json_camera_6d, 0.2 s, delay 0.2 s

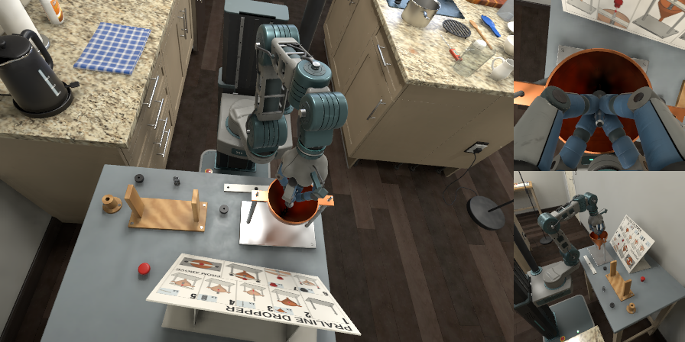R 98 60 699, -10 66 75, -82 -48 32, 6, tips 0 -12 156, 12 0 156, 0 13 156, -13 0 156. Base. Camera 846, 14 -51 -85
{"arm": {"position": [0.098, 0.060, 0.699], "rotation": [-0.568, 0.580, -0.584, -0.817, -0.481, 0.318], "gripper": 0.006, "thumb": [0.000, -0.012, 0.156], "index": [0.012, 0.000, 0.156], "middle": [0.000, 0.013, 0.156], "ring": [-0.013, 0.000, 0.156]}, "base": [0.000, 0.000, 0.000]}

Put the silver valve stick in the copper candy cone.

{"arm": {"position": [0.098, 0.060, 0.699], "rotation": [-0.568, 0.580, -0.583, -0.817, -0.480, 0.319], "gripper": 0.011, "thumb": [0.000, -0.015, 0.156], "index": [0.015, 0.000, 0.156], "middle": [0.000, 0.016, 0.157], "ring": [-0.016, 0.000, 0.157]}, "base": [0.000, 0.000, 0.000]}
